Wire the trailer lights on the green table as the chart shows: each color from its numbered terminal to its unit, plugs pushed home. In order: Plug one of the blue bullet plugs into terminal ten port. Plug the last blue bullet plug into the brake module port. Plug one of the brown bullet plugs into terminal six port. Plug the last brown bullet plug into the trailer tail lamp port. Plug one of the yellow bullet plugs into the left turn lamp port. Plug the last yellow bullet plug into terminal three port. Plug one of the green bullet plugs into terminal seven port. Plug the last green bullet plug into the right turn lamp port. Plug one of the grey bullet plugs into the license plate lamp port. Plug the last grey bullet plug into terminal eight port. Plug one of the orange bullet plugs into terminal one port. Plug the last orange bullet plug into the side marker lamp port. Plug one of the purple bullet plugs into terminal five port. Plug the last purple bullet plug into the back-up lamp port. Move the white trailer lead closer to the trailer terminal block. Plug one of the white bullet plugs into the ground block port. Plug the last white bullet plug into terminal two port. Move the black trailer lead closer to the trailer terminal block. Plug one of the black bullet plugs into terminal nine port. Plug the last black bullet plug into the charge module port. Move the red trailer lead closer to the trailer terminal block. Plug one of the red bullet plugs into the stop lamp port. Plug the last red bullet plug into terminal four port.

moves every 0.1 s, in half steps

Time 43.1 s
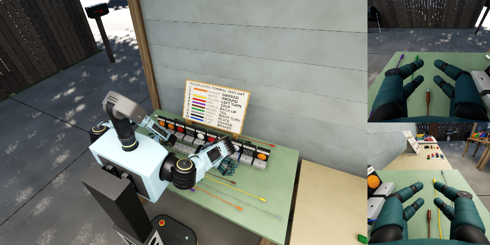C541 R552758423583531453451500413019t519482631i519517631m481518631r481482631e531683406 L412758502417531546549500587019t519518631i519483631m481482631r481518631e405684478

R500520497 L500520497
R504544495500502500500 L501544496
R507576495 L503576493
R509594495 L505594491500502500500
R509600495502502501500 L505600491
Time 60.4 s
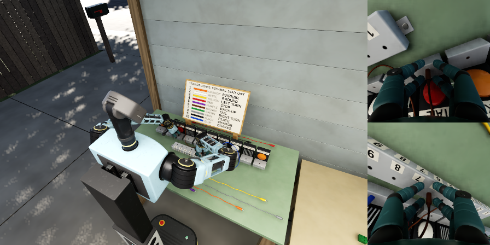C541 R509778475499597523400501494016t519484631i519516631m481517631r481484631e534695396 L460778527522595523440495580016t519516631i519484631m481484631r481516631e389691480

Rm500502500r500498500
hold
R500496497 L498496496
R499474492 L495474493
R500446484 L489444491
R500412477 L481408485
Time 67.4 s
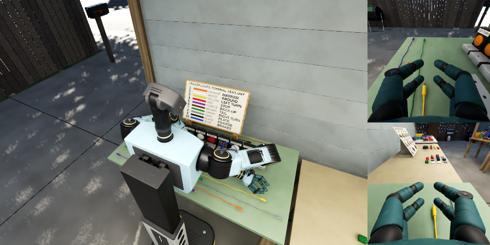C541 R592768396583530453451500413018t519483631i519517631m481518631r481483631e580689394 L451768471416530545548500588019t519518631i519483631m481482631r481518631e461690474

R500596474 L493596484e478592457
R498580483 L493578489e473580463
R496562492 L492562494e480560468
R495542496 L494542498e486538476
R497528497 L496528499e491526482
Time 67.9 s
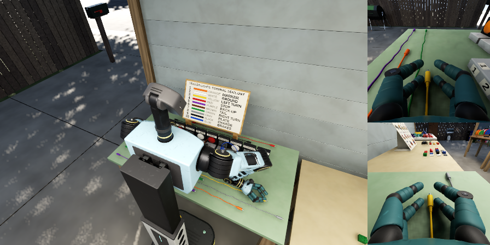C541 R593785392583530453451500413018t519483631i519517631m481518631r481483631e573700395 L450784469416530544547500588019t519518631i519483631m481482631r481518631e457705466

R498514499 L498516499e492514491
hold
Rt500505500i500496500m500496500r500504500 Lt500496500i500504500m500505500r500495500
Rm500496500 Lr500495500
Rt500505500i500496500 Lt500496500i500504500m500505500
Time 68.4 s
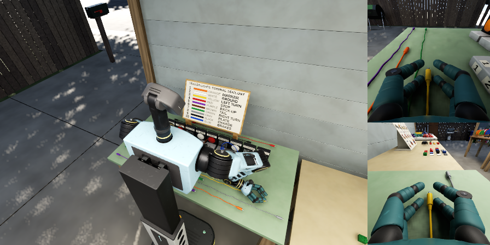C541 R593785392583530453451500413013t519486631i519515631m481517631r481482631e572701396 L450785469416530545547500588014t519515631i519485631m481483632r481518632e456707464

Rt500504500i500496500m500495500r500505500 Lt500496500i500504500m500506499r500494499
Ri500496501m500494500r500506500 Lt500496500i500504500m500507499r500493499
Ri500497500
Ri500498500m500498499r500507499
Rt500503499i500496498m500493497r500507497 Lt500498499i500504498m500508497r500492497
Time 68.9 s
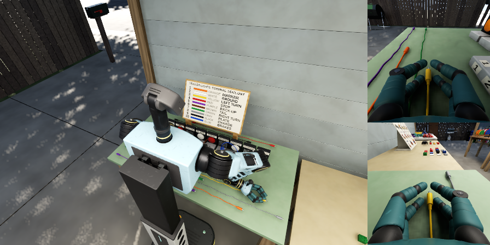C541 R592785392583530453451500413004t519490631i519511631m481517632r481483632e572701396 L450785469416530545547500588004t519510631i519490631m481484632r481517632e456707464

Rt500506497i500492496m500488495r500513495 Lt500494498i500509497m500513495r500487495
Rt500508496i500488494m500483493r500517493 Lt500492497i500512495m500517493r500483493
Ri500490496m500483494
Rt500503500i500496499m500489497r500506498 Lt500497499i500504498m500512496r500494498
Rt500500501i500500501m500494499r500501500 Lt500495498i500507497m500515495r500491497
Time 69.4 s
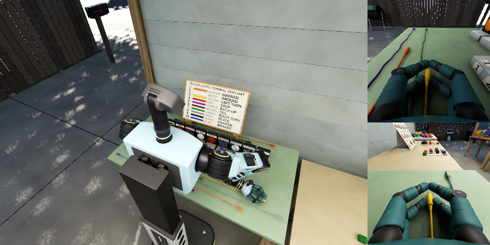C541 R592785392583530453451499413000t519494630i519506629m481515631r481490630e572701395 L449785469416530545547501588000t519507630i519494629m481485631r481510630e456707464

R502504504 L502502504i500508496m500516494r500490496
R502498504t500496501i500503501m500495500r500500501 L502496504
R500490503t500497501i500503501m500494500r500501501 L500486503t500504502i500495502m500505500r500500502
R502482501m500492499r500501501 L500478503m500506499
R500480497m500492499 L498480499t500503501i500496502
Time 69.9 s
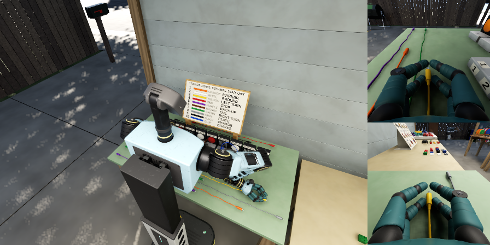C541 R593784393583531453451500413003t519490631i519510631m481513632r481487632e574699395 L450783470416531545547501588002t519509631i519491630m481487632r481513632e456705466

Rm500492498r500503500 Lm500506499
Rr500505499 Lm500506499r500496499
Lm500506498r500495498
Rm500493497r500507498 Lm500507498
Rr500508498 Lr500494498
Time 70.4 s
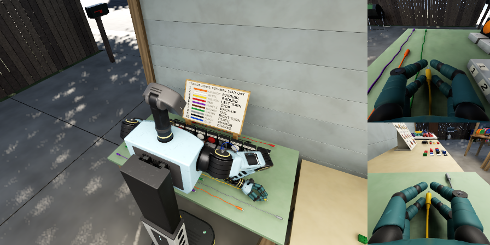C541 R593783392583531453451500413003t519490631i519510631m481511632r481486633e575698395 L450782469416531545547500588004t519510631i519490631m481488632r481513633e456704467

Rr500508497 L497500500r500493497
Rm500493497r500509497 Lm500507497
R498500499 Lm500508497r500492497
Rm500492496r500510496 Lr500492497
Lr500491496
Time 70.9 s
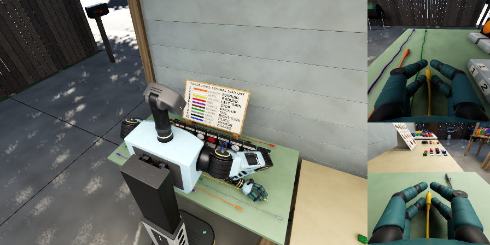C541 R593783392583531453451500413003t519490631i519510631m481512632r481487632e575698395 L450782469416531545547500588004t519510631i519490631m481488632r481513632e456704467

R498500499m500491496r500511496 Lm500508496
Rr500511496 Lm500509496r500490496
Rm500490496r500511495
Lm500510496r500490496
R489496488r500512495 L493496487r500489496
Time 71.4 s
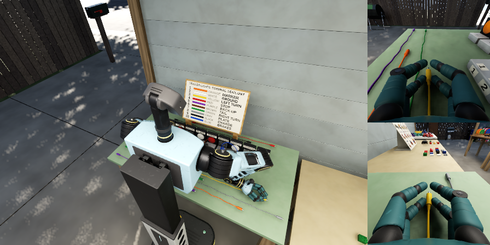C541 R593783392583531453451500413003t519490631i519510631m481512632r481488632e574698395 L450782469416531545547500588004t519510631i519490631m481488632r481512632e456704467

R475490467m500489495r500512495 L483490463
R451482450502502501500 L463478447499498494500m500511495r500488495
R426472442503502505500m500488495 L440462444496498486500
R402464459510504510500r500513494 L420448466492496475500
R385458492514504514500m500487495 L410442497487494466500m500512495r500487495
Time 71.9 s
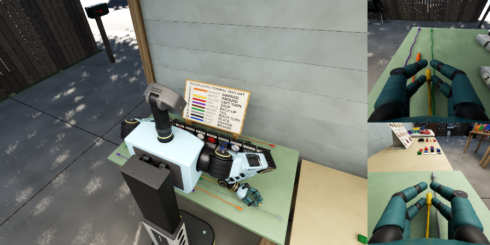C541 R580779383581536454450501413003t519490631i519510631m481512631r481488632e577697391 L441776461419540544547498588004t519510631i519490631m481488632r481512632e451701474

R379456522518506520500 L407440525483492461500
R377456544521508522500r500514494 L408440541483492458500r500486495
R379458554521508525500m500486494 L410442548483492458500m500513495
R381458558521508525500e481492546 L412444547483494458500e329388555
R381460561521508525500m500485494e472480573 L415448547484494456500m500513494r500486494e293400520
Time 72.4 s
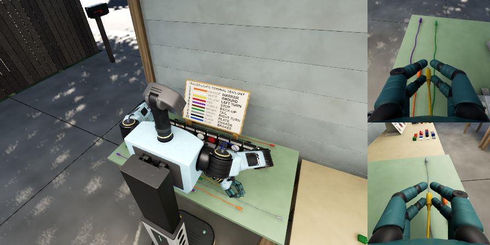C541 R556770393572555457446505416003t519490631i519510631m481512632r481488631e575696395 L423765470434567534542496590004t519510631i519490631m481488632r481512632e426679493

R381460561522508523500r500515494e462464591 L421454547484494456500m500514494r500485494e257420485
R381460563522508523500e458460592 L428462547484494456500e234446431
R381462563523508526500m500484493e453456586 L434468547484494456500m500515494e231474374
R383464565524508527500e455462574 L441472547486494457500r500485493e254502324
R386466567526508529500r500516493e453458567 L445476548487494456500m500515493r500484493e300522296
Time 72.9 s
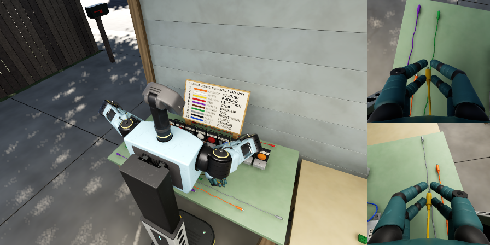C541 R531763407559573465440509420003t519490631i519510631m481512632r481488632e567689412 L409758480458589521537495593004t519510631i519490631m481488632r481512632e373668478

R388470568527508530500m500483493e457466556 L448480548488496457500m500516493e357528299
R389472573528508533500e463474542 L451484551488496457500e407520326
R391476577531508535500r500517493 L451490551487496459500e443508364
R394478579532510536500m500482492r500517492 L454492553486494457500m500517492r500484492e465498400
R399482580532510536500 L457494553486494457500r500483492e480494432
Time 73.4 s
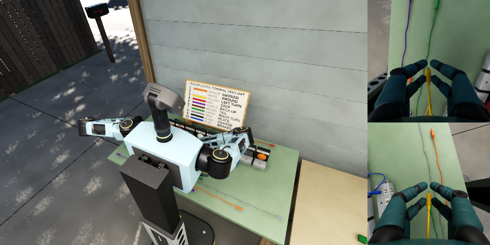C541 R509758422539590479433511426003t519490631i519510631m481512632r481488632e559685421 L401756490487599509532495595004t519510631i519490631m481488632r481511632e352671445

R403486578532510536500 L460492552487494456500m500518492
R407490579532510536500m500481492r500518492 L465492556487490456500
R413492579535510536500 L472492560488486457500r500483492
R413494579535508536500m500481491e485516503 L481492567490480458500m500519492
R414494580535510536500r500519491e484522500 L493490575492474462500m500519491r500482491
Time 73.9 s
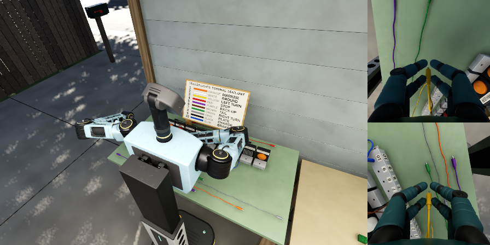C541 R489757439515599498426510433003t519490631i519510631m481512632r481488632e555686424 L395755502517598500521497598004t519510631i519490631m481488632r481511632e351671440

R416494581534510538500m500480491 L505490579495468468500
R421494585535514536500m500480490 L517490584496462476500m500520491
R427494587533516535500 L528490582498458483500
R436492592532522531500r500520491 L538490580500454490500
R451490595530528527500r500520490 L543490577501452496500m500520490r500481491
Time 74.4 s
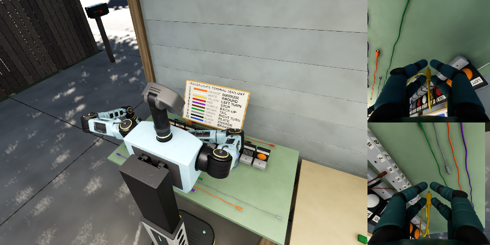C541 R474756458494598519417506444003t519490631i519510631m481511632r481488632e550690424 L400754520531595504493498600004t519510631i519490631m481488632r481511632e354671452

R471488595525536520500m500479490 L548490575501452498500m500521490
R492488592519542515500m500479489 L552492573501452498500r500481490
R512488587511546509500r500521490 L554492573501452498500r500480490
R527490584506548505500 L556496574502452501500
R535494580504548501500 L556500577502452501500m500522489
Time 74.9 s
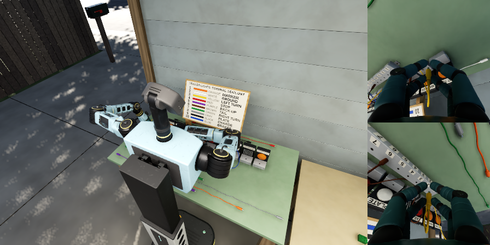C541 R474753477494595530404503472003t519490631i519510631m481511632r481488632e546692426 L410753536529595514460498592004t519510631i519490631m481488632r481511631e362667465

R538512577503544500500m500478489r500522489 L555516575502454501500
R534540572503538500500e467508509 L551542570503460500500
R530570561503528500500m500478488 L541568557503470500500r500479490
R523590542503516500500 L530590540m500523488
R514592524r500523488 L516592521r500479489
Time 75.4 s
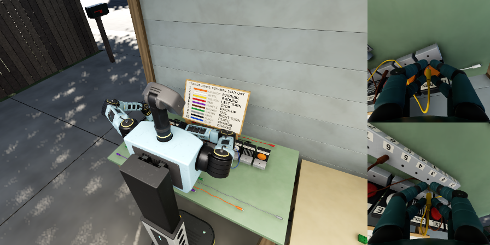C541 R480765490501595531400503493003t519490631i519510631m481511631r481488632e540695427 L419764550525595520440498580004t519510631i519490631m481488632r481511631e375668480

R506580508 L508580506502498501500
R503558500m500477488 L503558497
R503536497 L501536493m500524488r500478489
R503520497r500524488 L501520493
Lm500524487
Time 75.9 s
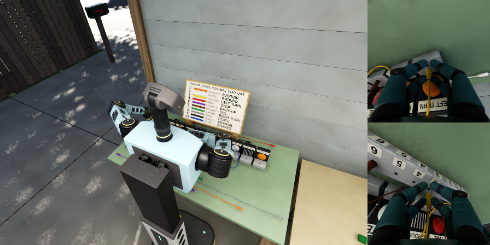C541 R481775490501595532400504493003t519490631i519510631m481511631r481488632e536700425 L419774550525595521440498580004t519510631i519490631m481489632r481511631e382673484

Rm500477487r500524487
Lr500477488
Rm500476487r500525487 Lm500525487
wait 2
Rr500525486 Lm500525486
L503496497r500476488
R503498497m500475486r500526486 L504494495m500526486r500476487
hold
L502496494
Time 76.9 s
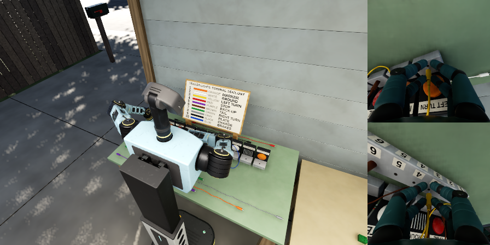C541 R481775490501595532400503493003t519490631i519510631m481511631r481489631e536700425 L420774550524595521440498580004t519510631i519490631m481489631r481511631e382673484

R503498497
Rr500527485 Lr500475487
Rm500474486 Lm500527485
hold
Lr500475486
L501500498
Rm500474485 L501502498r500474486
Rr500528484 L503504497m500528485
